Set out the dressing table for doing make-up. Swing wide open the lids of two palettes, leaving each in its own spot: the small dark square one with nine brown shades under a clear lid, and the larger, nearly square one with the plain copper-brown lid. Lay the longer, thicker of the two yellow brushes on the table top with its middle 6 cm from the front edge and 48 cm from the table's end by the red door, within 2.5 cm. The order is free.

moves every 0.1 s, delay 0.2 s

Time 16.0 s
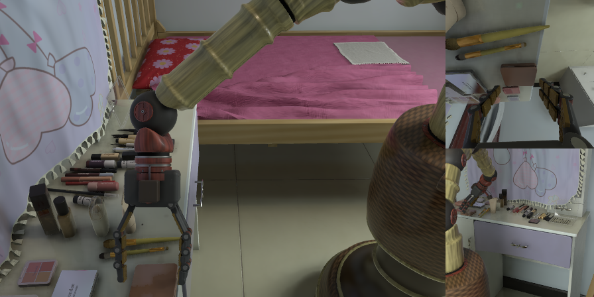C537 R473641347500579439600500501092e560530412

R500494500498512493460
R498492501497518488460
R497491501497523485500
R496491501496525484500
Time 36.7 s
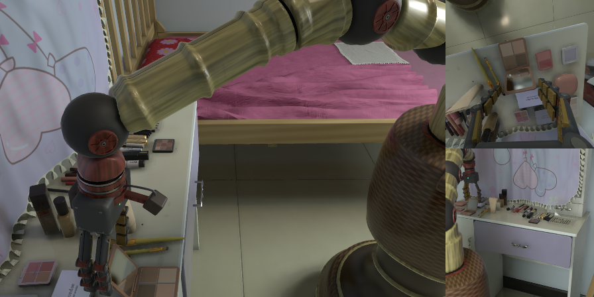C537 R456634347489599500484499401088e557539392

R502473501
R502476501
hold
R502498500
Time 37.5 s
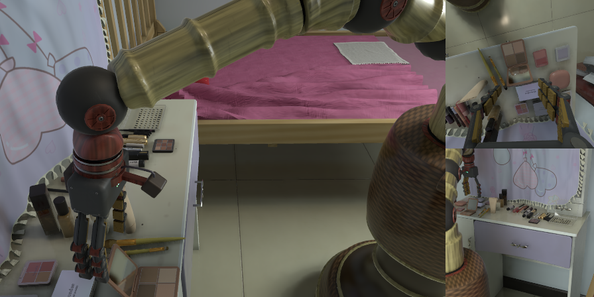C537 R456625347488599500483498401088e559535392

R506482512500496499500
R512481524500492497460
R516486537500489495460
R518496545501487494460
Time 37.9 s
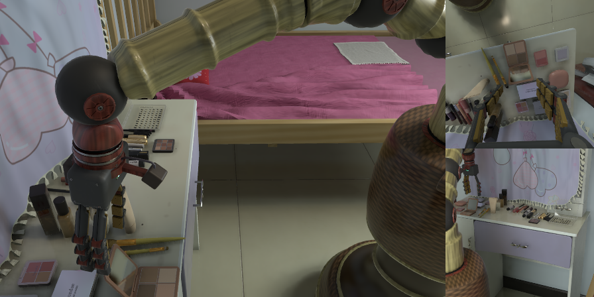C537 R457621349489599500486499401077e560532394

R517513540501488494464
R514529530501490495500
R509533520501493496500
R506526512501496498500
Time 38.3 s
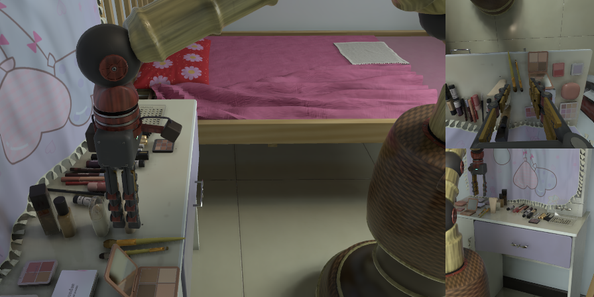C537 R463620366496600499503499400042e562522403

R504513507
R503503503
R502498501500500500500
hold
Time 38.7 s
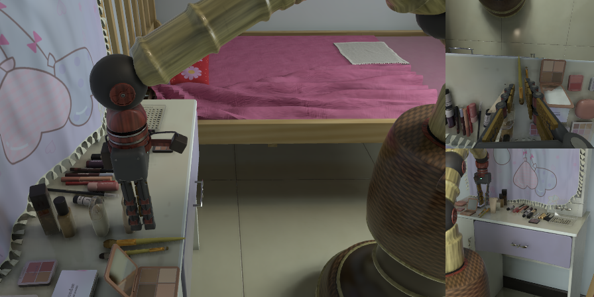C537 R466633372500600500511500401024e560524405

hold
R502503500
R502509500500499500500
R502518501
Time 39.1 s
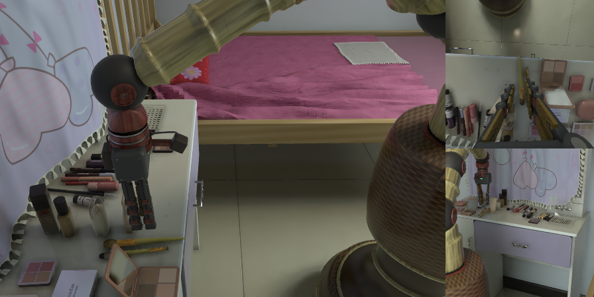C537 R466633373500600500511500401024e560524405

R502523501500499500500
R502524501
R502519501500499501500
R502512501
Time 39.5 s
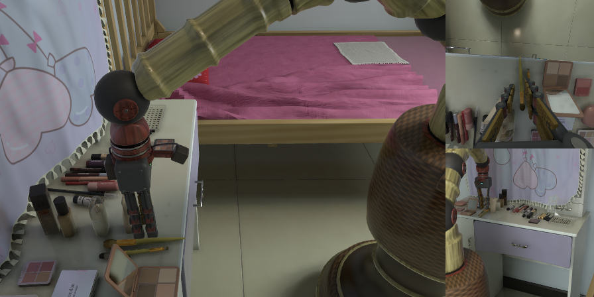C537 R466640373500600500512500401024e558528404

R502507500
R501502500
hold
hold
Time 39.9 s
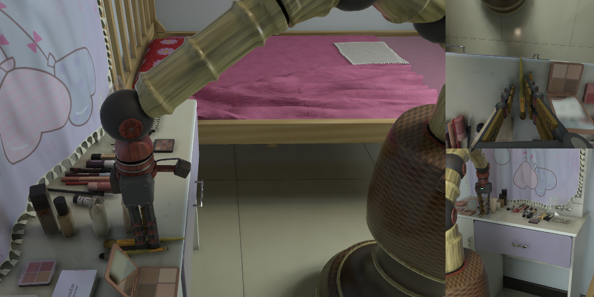C537 R466647373500600500513500401024e557531404

R502498500500500500483
hold
hold
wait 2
R501498500
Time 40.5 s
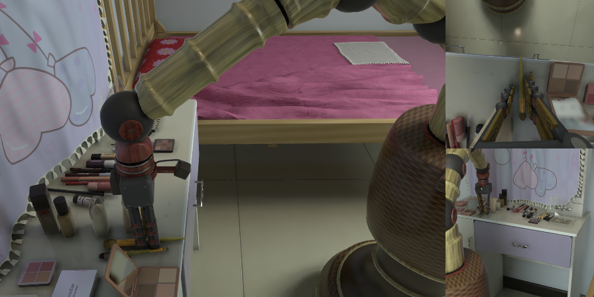C537 R466648373500600500513500401024e556531404

hold
hold
hold
R502496500
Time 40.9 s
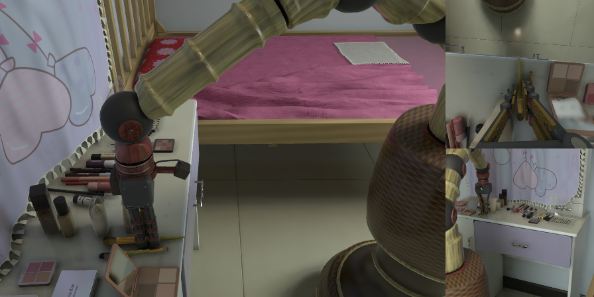C537 R466648373500600500513500401011e556531404

R502492500500500500504
R501486500
R501481500
R502477500
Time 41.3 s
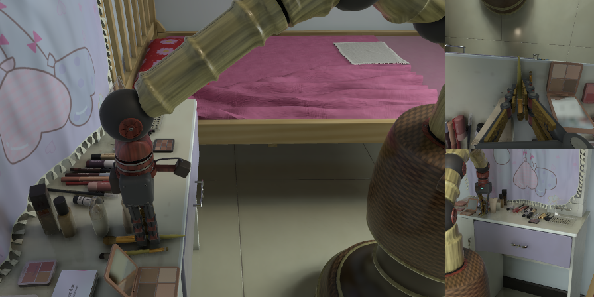C537 R466646373500600500513500401010e557530404

R502475500
R502481500
hold
hold
